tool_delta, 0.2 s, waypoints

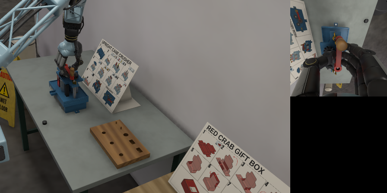R -322 748 1431, -10 99 7, -84 -5 -54, 12, tips 0 -18 175, 30 17 177, 0 17 177, -30 17 178. Base. Camera 973, 5 52 85, 100 -10 0

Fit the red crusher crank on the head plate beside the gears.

R498501494500512501488t500522490i500487495m500489495r500487495 B500500500
